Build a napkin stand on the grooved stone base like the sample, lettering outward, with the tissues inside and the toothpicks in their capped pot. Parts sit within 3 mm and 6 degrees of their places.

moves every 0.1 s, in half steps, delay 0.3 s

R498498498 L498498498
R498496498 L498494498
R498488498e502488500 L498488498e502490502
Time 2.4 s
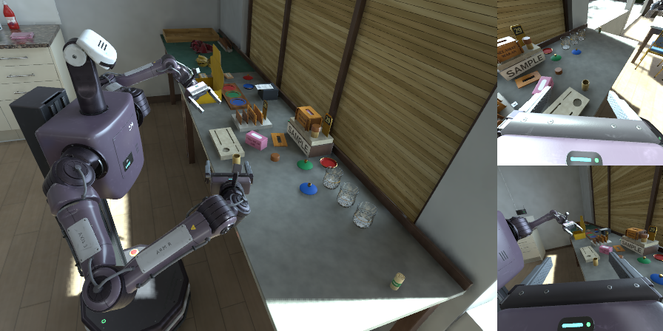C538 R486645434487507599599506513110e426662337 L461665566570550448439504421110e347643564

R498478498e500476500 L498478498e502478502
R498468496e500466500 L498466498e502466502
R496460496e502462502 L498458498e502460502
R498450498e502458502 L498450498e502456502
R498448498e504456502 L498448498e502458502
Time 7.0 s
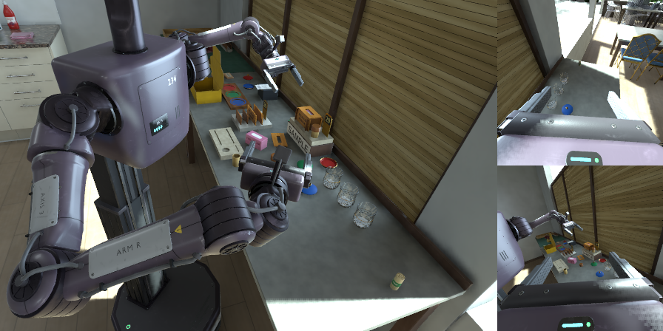C538 R517592379522507597597506477110e426610309 L540612511547550427415504448110e432591549

B541494454
B536495460
B530496467
B523497475
B516498483
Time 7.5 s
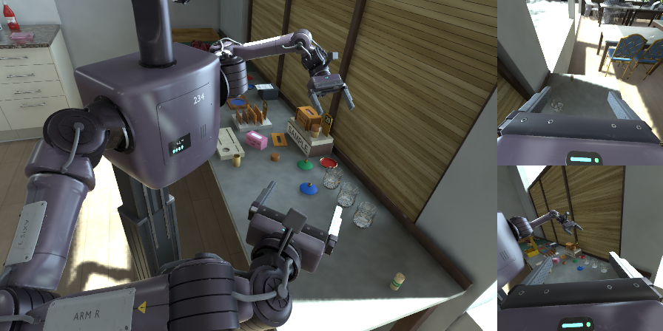C538 R525593340543507590590506456110e421610293 L577612465530550419406504467110e476591527

B508499491
hold
hold
hold
hold
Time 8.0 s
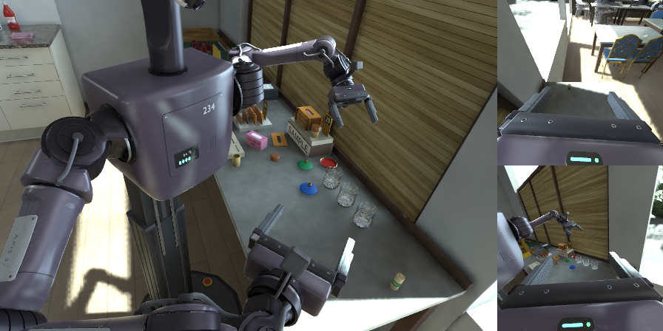C538 R526593327550507587586507450110e418610287 L587612447524550417403504474110e493591515

hold
hold
hold
hold
hold
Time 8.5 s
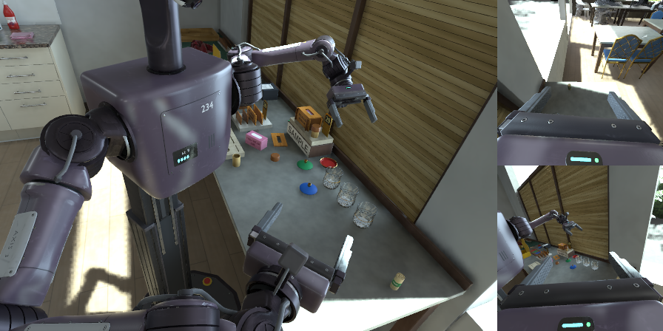C538 R526592328549507587586506450110e419610287 L586612448524550417403504474110e494591515

L503512490502496502460
L513528474505492505460
L523544459509488507460
L530558446511482509500
L535568439511478511460e546510497
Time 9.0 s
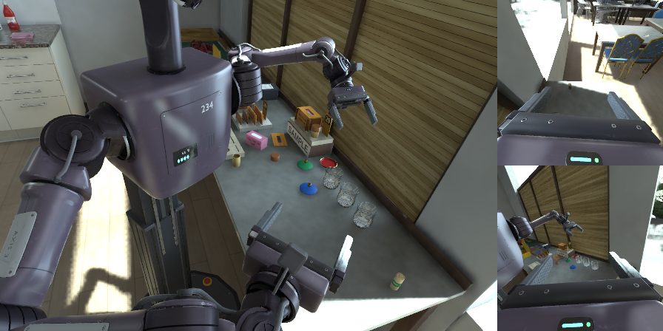C538 R526592328550507587586506450110e419610287 L587614447525551418404503472110e494591515

L535572437513478511470e558510493
L537574437513478511500
L537574437514476512500
L535576437514476512500
L535576435514476512500
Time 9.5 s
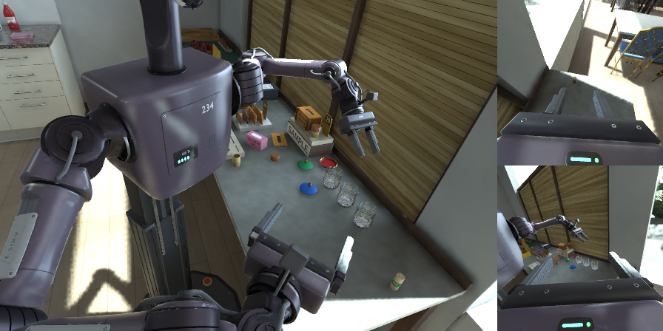C538 R526592328550507587586506450110e419610287 L597632431533562429410497456050e505593514

L537574435516476512500
L535574435516478512500
L535576437513478511500
L535574437513476511500
L535574437514476512500
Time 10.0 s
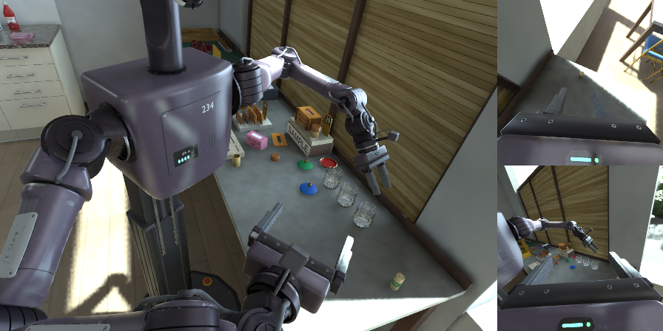C538 R526592328550507587586506450110e419610287 L608654413538575446422494437050e529588508

L535574437514478512500
L535574435514478512500
L533572436514478512500
L531572438513478511500
L531570440513478511500
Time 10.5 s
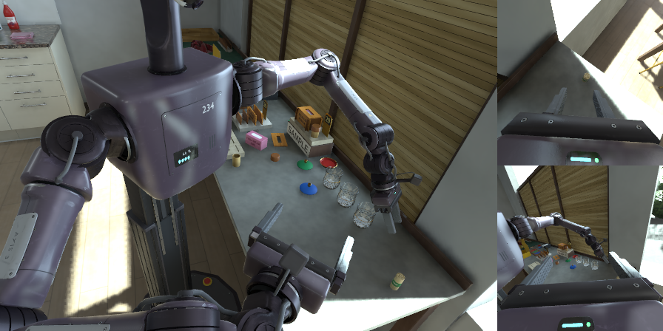C538 R526592328550507587586506450110e418610287 L619675396538585464438495422050e557581484

L526566447511480511500
L517558460509486507500
L508546479504492504500
L502534496
L498518502
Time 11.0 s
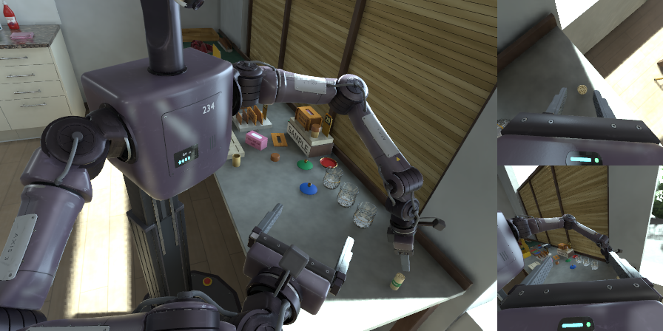C538 R526593327550507587586506450110e418610287 L628695380533593482455499411050e570588448

hold
L498498500
hold
hold
hold
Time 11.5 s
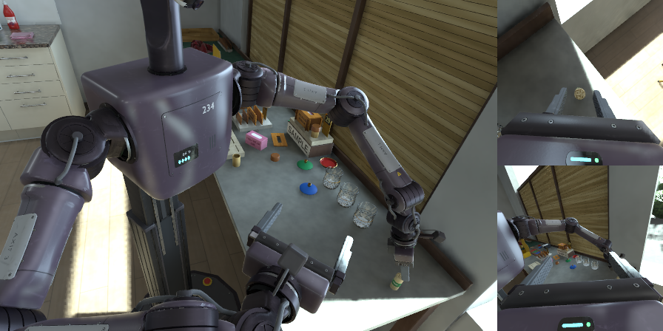C538 R526592328550507587586506450110e418610287 L629702378533593484457500410050e570593440

hold
hold
L496496502
L494496503
L496496502
hold
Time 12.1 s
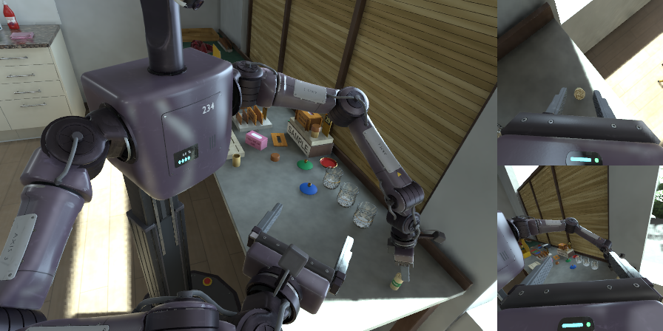C538 R526592328549507587586506450110e418610287 L629702378533593484457500410050e570593440

hold
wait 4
L496508502
L496518500
L498528500502500500500
L498532500
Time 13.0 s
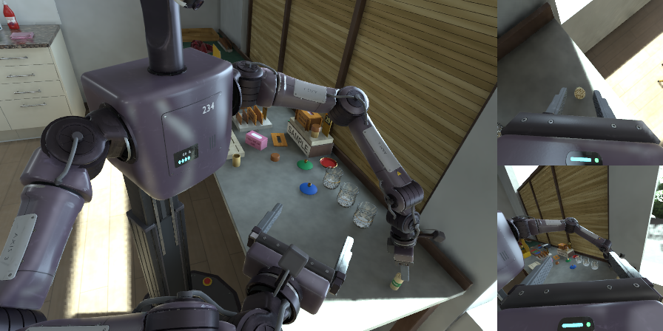C538 R526592328550507587586506450110e418610287 L629701378533593484457500410050e570593440

L498528500
L496518500
L496508502
hold
hold
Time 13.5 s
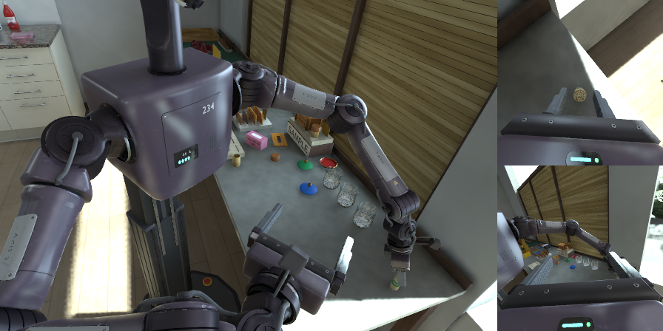C538 R526592328550507587586506450110e418610287 L629709378533593485457500410050e569598436

L498496500500500500497
hold
hold
hold
L498498502500500500497
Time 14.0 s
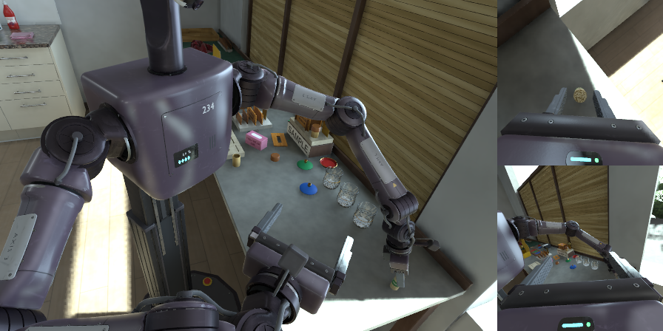C538 R526592328550507587586506450110e418610287 L628710378533593485457500410050e568599436

hold
L496498502500500500497
hold
L498496502500500500497
hold
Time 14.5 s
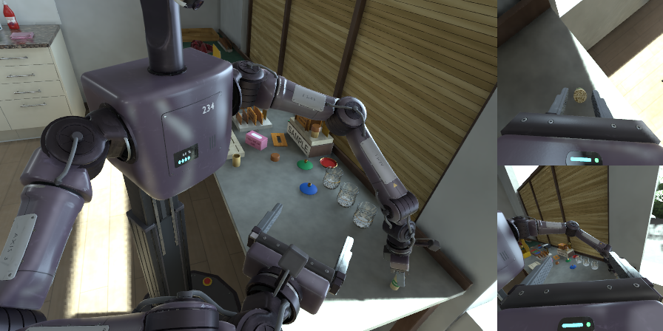C538 R526592328550507587586506450110e418610287 L629710378533593485457500410042e568599435

L498498500500500500497
hold
L496498500500500498497
hold
L498498502500500500497
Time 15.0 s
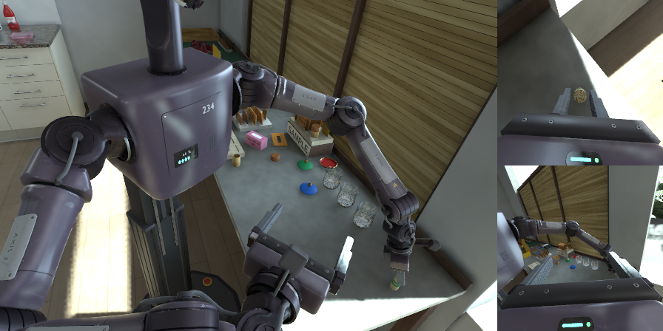C538 R526592328550507587586506450110e418610287 L629710378532593485457500410036e568599435

hold
L498498502500500500497
hold
L498496502500500500497
L496496500
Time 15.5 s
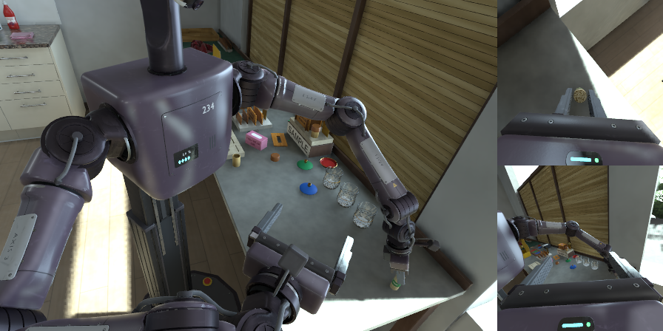C538 R526592328550507587586506450110e418610287 L629710378533593485457501410027e568599436

L496498500500500500497
hold
hold
L498498502500500500497
hold
hold
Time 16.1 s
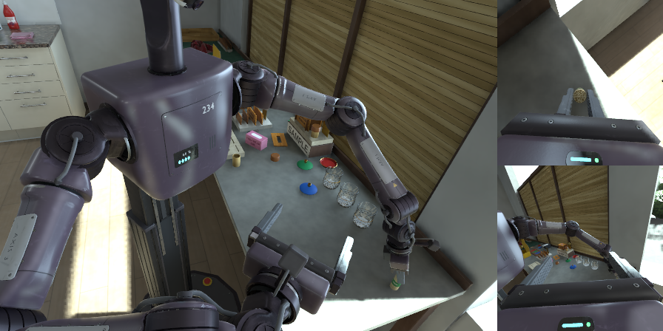C538 R526592328550507587586506450110e418610287 L629710378533593485457501410025e568599436

L496480502
L494460503
L488450499500502500500e507468511
L475452497500504500500e506468515
L451460494500508500500e505472522
L428468488500512500500
L412472486500516500500
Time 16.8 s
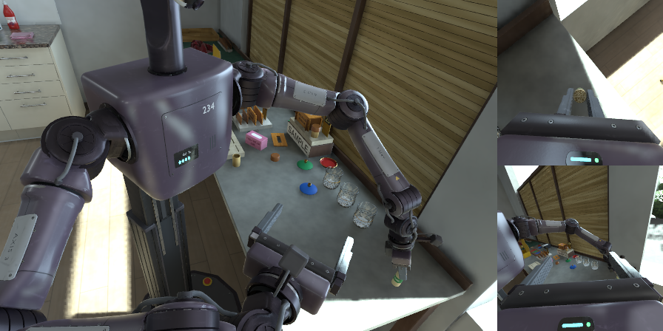C538 R526592328549507587586506450110e418610287 L628704378533593485457500410025e569594439

L403472483500518500500
L401472481500518500500
L401472481500518500500
L399472482500518500500
L399472484500518502500
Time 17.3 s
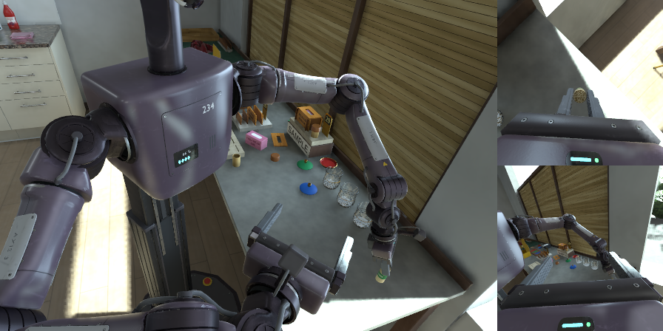C538 R526592328549507587586506450110e418610287 L608695374531593481446500416025e570587448

L401472481500520502500e503484490
L401472481500518500500
L399472484500518500500
L399472484500518500500
L410474484500516500500
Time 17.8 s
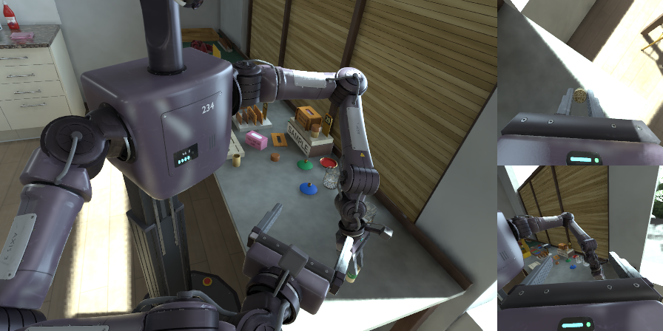C538 R526592328549507587586506450110e418610287 L581687369526593476432500427025e570583451

L422478487500514500500
L445484492500510502500
L465490494500508502500
L482496498500504500500
hold
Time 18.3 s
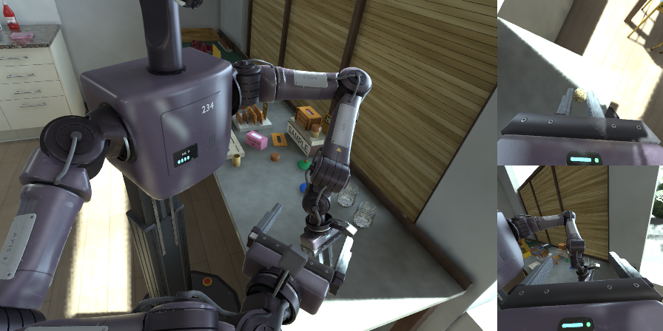C538 R526592328549507587586506450110e418610287 L557681365523593472422501437025e570582445

hold
hold
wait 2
L500500500
hold
hold
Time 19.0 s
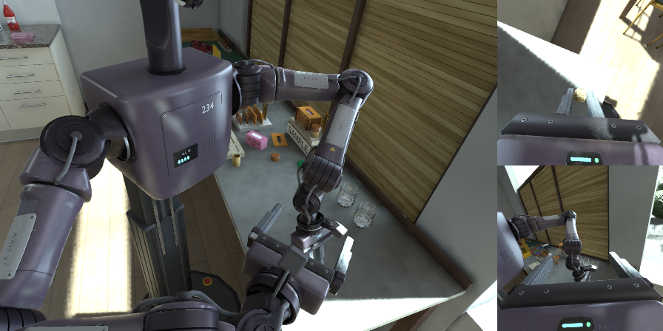C538 R526592328549507587586506450110e418610287 L551679364521593471419500441025e571582443

hold
B498501501
B494504504
L498498504 B487509509
B480513514
B473517518
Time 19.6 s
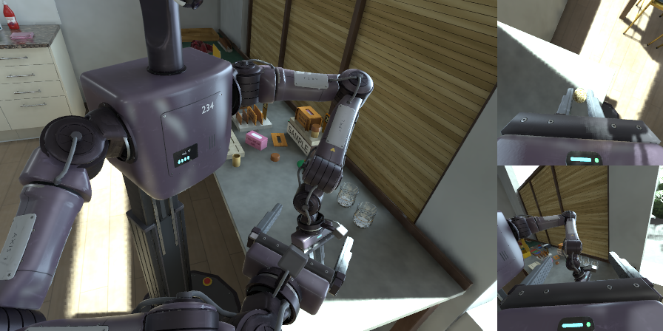C538 R526592328549507587586506450110e418610287 L551679364521593471419500441025e570582443

B466521522
B461525526
B456527529
B452529532
B448532535
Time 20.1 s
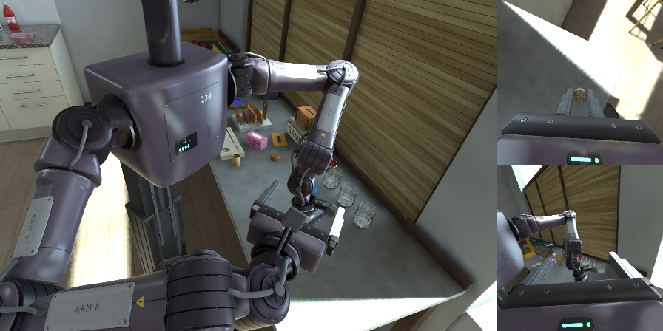C538 R526592346544507589589506455110e421610300 L549679384523593473423500436025e564582464

B445534537
B443535538
B441535539
B440536540
B441536540
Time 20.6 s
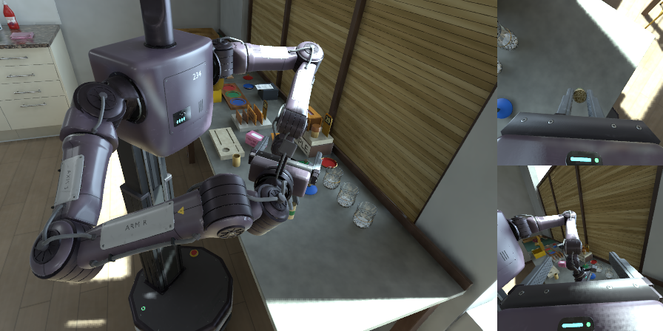C538 R524593387533507594594506467110e425610328 L542679428526593476432500427025e546582509

B442535539
B444533537
B447532535
B451531533
B455528530
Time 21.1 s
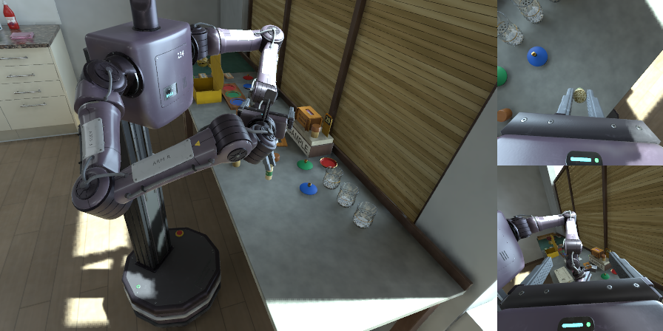C538 R513592436518507598598506482110e425610362 L525679479530593480443500418025e517582559

B460525527
B466521523
B472517519
B478514514
B485510510
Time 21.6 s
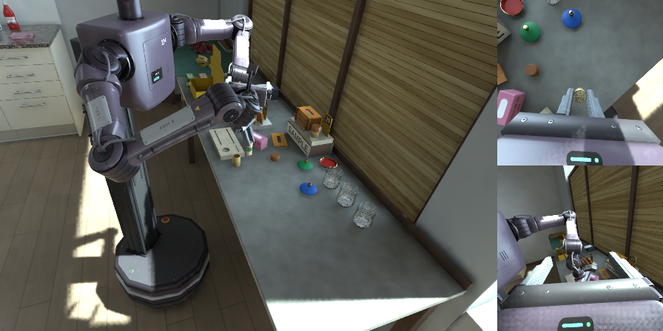C538 R501592471507507600600506493110e421610390 L507679515532593483453500412025e488582596

B492505506
hold
hold
hold
hold
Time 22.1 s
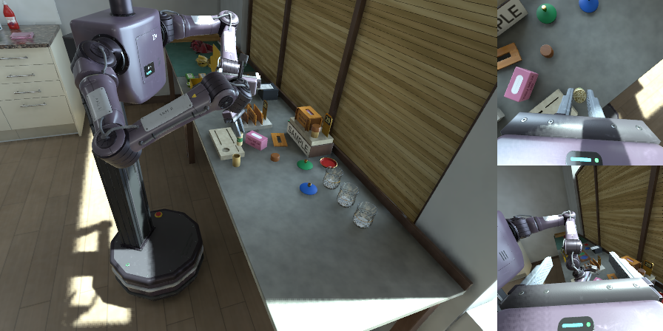C538 R492592489501507600600506499110e419609401 L497679532533593485458500409025e475582610

hold
hold
hold
hold
hold
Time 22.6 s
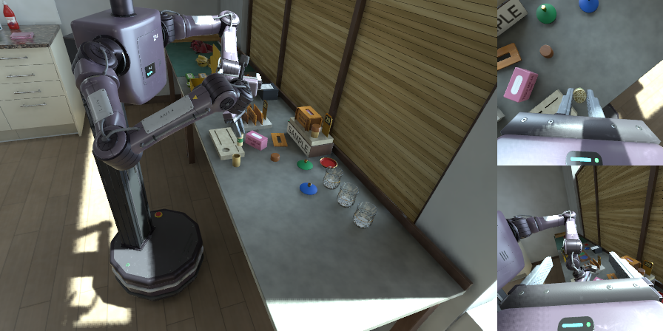C538 R493592488501507600600506499110e419610400 L497679532533593485459500409025e475582610

hold
L490514503
L483532508
L479550511
L479558511
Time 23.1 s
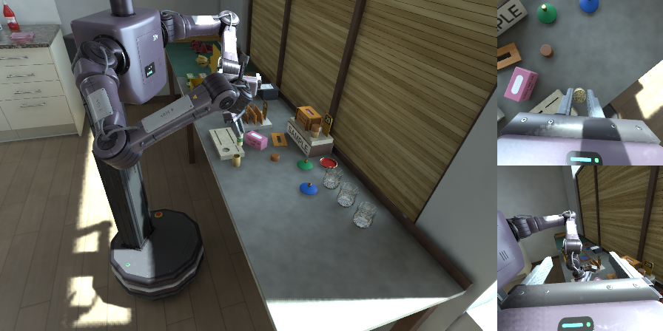C538 R493593488501507600600506499110e419610400 L497679532533593485459500409025e475582610

L485552508
L492536503
L498518500
hold
hold
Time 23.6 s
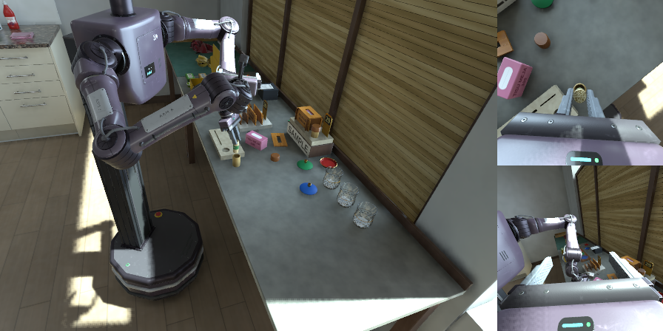C538 R493592488501507600600506499110e419610400 L493692534533593485459500409025e475589610

hold
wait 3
L502500498
L505504495502500498500
L504510496
L500516498
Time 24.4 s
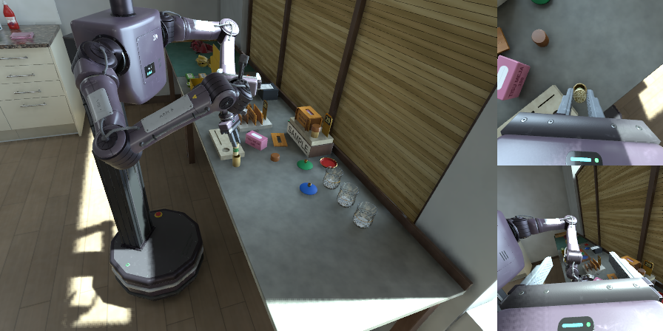C538 R493592488501507600600506499110e419610400 L493695534533593485459500409025e475590610

L498524500
L498534502
L496544502e506516483
L498544500
L498534500
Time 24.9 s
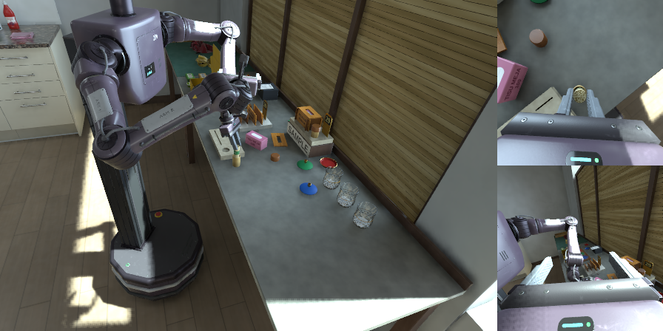C538 R493592488501507600600506499110e419610400 L494698533534593486459501409025e476592608

L498522500
hold
hold
L498498502
hold
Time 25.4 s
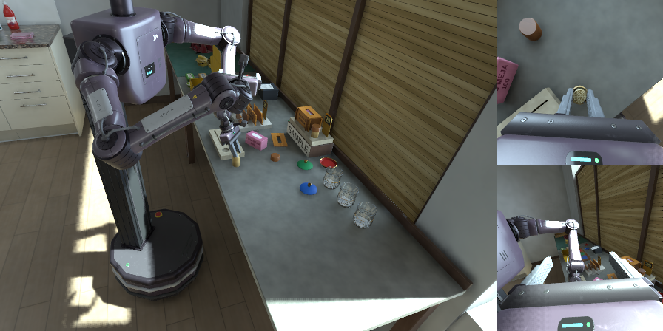C538 R493592488501507600600506499110e419609400 L494709533534593486459501409025e477597604

L498498500500500500515
hold
hold
hold
hold
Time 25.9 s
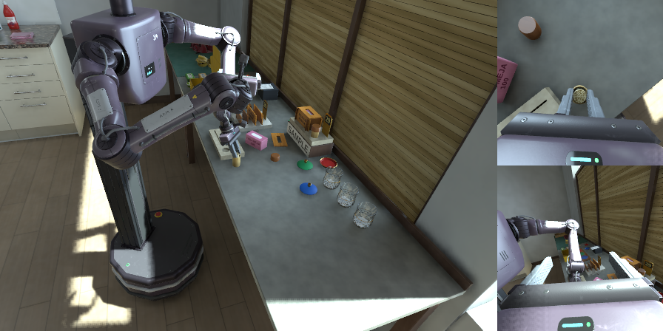C538 R493592488501507600600506499110e419610400 L494709533533593486459501409025e477597604

L498500502
hold
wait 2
L498482500
L498466500500500500530
L502460502
